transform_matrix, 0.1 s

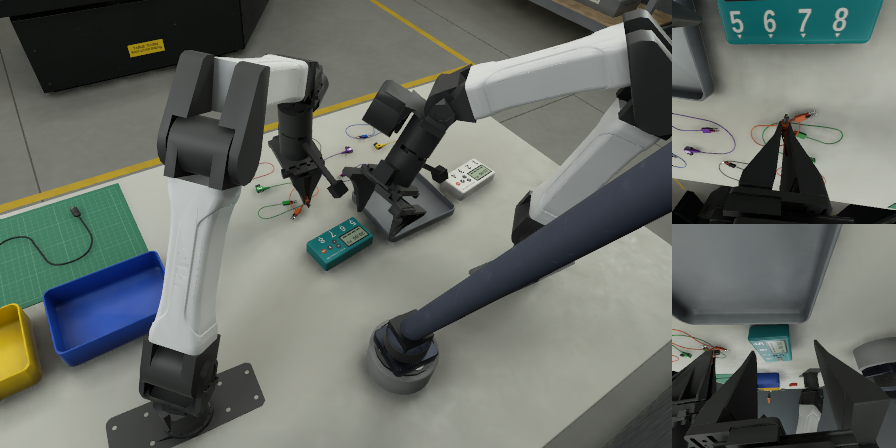R 226 -86 52, -9 54 -84, -96 -28 -8, 75. L 349 -2 29, 12 -6 -99, 0 100 -6, 7. Camera -215 253 631, 59 -34 -73, -44 -89 6
right matrix: 0.283 -0.955 -0.088 0.226 -0.791 -0.285 0.541 -0.086 -0.542 -0.084 -0.836 0.052; gripper: 0.075
left matrix: -0.992 -0.004 0.124 0.349 -0.012 0.998 -0.059 -0.002 -0.123 -0.060 -0.991 0.029; gripper: 0.007

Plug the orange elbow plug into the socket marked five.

right matrix: 0.467 -0.884 0.008 0.206 -0.789 -0.413 0.456 -0.107 -0.399 -0.220 -0.890 0.062; gripper: 0.062
left matrix: -0.995 -0.024 0.097 0.345 -0.029 0.998 -0.054 -0.006 -0.096 -0.056 -0.994 0.038; gripper: 0.000
